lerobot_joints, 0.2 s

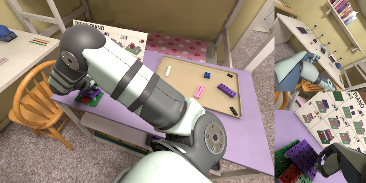R joints 124 -11 15 89 46 -21 61, 555 -205 45, 0 0 -100, 41 -91 0, 0, tips 15 33 91, 16 43 92, 5 37 62, -8 34 55. L joints 150 39 -21 142 -67 50 17, 501 261 257, 78 -62 9, -61 -73 31, 81, tips 13 10 103, 18 -89 104, 3 -89 105, -11 -90 102. Torso joints 624. Base. Head -47 53. Camera 104 -53 589, 40 -44 -80, -74 -68 0
{"right_j1.pos": 124.1, "right_j2.pos": -11.4, "right_j3.pos": 14.8, "right_j4.pos": 89.4, "right_j5.pos": 46.5, "right_j6.pos": -20.7, "right_j7.pos": 60.9, "right_grip.pos": 0, "right_thumb_x.pos": 14.8, "right_thumb_y.pos": 32.6, "right_thumb_z.pos": 90.6, "right_index_x.pos": 16.3, "right_index_y.pos": 43.0, "right_index_z.pos": 92.1, "right_middle_x.pos": 5.3, "right_middle_y.pos": 36.6, "right_middle_z.pos": 62.0, "right_ring_x.pos": -8.1, "right_ring_y.pos": 34.1, "right_ring_z.pos": 55.0, "left_j1.pos": 150.0, "left_j2.pos": 38.6, "left_j3.pos": -20.8, "left_j4.pos": 141.7, "left_j5.pos": -67.2, "left_j6.pos": 49.6, "left_j7.pos": 16.7, "left_grip.pos": 100, "left_thumb_x.pos": 12.6, "left_thumb_y.pos": 10.3, "left_thumb_z.pos": 103.3, "left_index_x.pos": 17.8, "left_index_y.pos": -89.0, "left_index_z.pos": 104.3, "left_middle_x.pos": 3.3, "left_middle_y.pos": -89.5, "left_middle_z.pos": 105.3, "left_ring_x.pos": -10.6, "left_ring_y.pos": -90.1, "left_ring_z.pos": 102.1, "t1.pos": 624.4, "forward.pos": 0.0, "left.pos": 0.0, "turn_left.pos": 0.0, "pan.pos": -47.4, "tilt.pos": 53.2}

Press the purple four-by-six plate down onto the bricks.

{"right_j1.pos": 124.1, "right_j2.pos": -11.4, "right_j3.pos": 14.8, "right_j4.pos": 89.4, "right_j5.pos": 46.5, "right_j6.pos": -20.7, "right_j7.pos": 60.9, "right_grip.pos": 0, "right_thumb_x.pos": 14.8, "right_thumb_y.pos": 35.2, "right_thumb_z.pos": 89.8, "right_index_x.pos": 16.3, "right_index_y.pos": 39.2, "right_index_z.pos": 90.3, "right_middle_x.pos": 5.3, "right_middle_y.pos": 36.6, "right_middle_z.pos": 61.8, "right_ring_x.pos": -8.1, "right_ring_y.pos": 33.6, "right_ring_z.pos": 54.6, "left_j1.pos": 150.0, "left_j2.pos": 38.6, "left_j3.pos": -20.8, "left_j4.pos": 141.7, "left_j5.pos": -67.2, "left_j6.pos": 49.6, "left_j7.pos": 16.7, "left_grip.pos": 100, "left_thumb_x.pos": 12.6, "left_thumb_y.pos": 10.3, "left_thumb_z.pos": 103.3, "left_index_x.pos": 17.8, "left_index_y.pos": -89.0, "left_index_z.pos": 104.3, "left_middle_x.pos": 3.3, "left_middle_y.pos": -89.5, "left_middle_z.pos": 105.3, "left_ring_x.pos": -10.6, "left_ring_y.pos": -90.1, "left_ring_z.pos": 102.1, "t1.pos": 624.4, "forward.pos": 0.0, "left.pos": -0.1, "turn_left.pos": 0.0, "pan.pos": -47.3, "tilt.pos": 53.2}
